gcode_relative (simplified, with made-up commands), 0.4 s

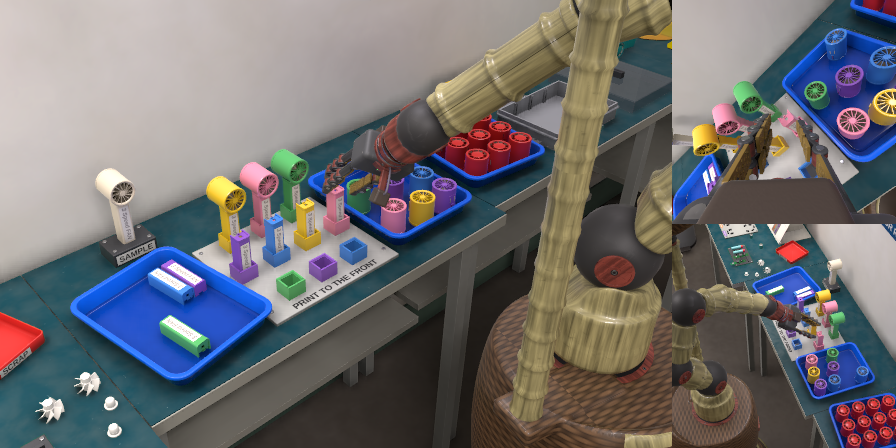R 453 227 929, 70 10 -70, -31 -85 -43, 40. Base. Camera -565 781 1660, 72 -38 -58, -47 -88 -1

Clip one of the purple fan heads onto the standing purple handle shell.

G91 G1 X16.0 Y-34.7 Z-5.1 A9.8 B14.7 C-12.5 S59.5
